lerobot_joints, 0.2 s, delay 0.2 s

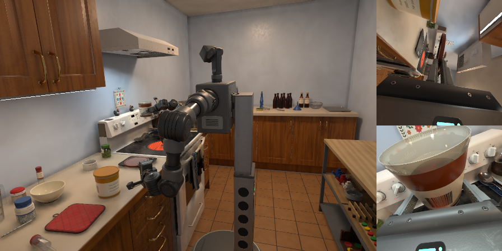R joints 47 39 -33 95 -20 -65 -112, 751 -395 1178, 89 -25 -38, -27 -96 1, 106. L joints 36 90 -118 101 72 42 -15, 334 471 1075, 71 -71 0, 0 0 100, 8. Torso joints 867. Base. Camera -212 1351 1495, 31 -92 -22, -95 -31 -4
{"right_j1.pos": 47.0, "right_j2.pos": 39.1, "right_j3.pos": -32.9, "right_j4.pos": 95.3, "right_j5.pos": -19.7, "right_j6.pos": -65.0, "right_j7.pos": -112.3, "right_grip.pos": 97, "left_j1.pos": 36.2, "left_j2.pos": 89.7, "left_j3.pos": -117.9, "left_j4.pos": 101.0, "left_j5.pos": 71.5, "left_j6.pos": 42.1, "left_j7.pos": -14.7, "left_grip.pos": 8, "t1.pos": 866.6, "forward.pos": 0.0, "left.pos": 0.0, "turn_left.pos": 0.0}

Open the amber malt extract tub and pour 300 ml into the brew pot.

{"right_j1.pos": 52.6, "right_j2.pos": 32.5, "right_j3.pos": -50.6, "right_j4.pos": 99.8, "right_j5.pos": -6.5, "right_j6.pos": -73.1, "right_j7.pos": -114.0, "right_grip.pos": 88, "left_j1.pos": 36.1, "left_j2.pos": 89.9, "left_j3.pos": -118.0, "left_j4.pos": 101.1, "left_j5.pos": 71.8, "left_j6.pos": 42.2, "left_j7.pos": -14.6, "left_grip.pos": 0, "t1.pos": 865.9, "forward.pos": 0.0, "left.pos": 0.0, "turn_left.pos": 0.0}
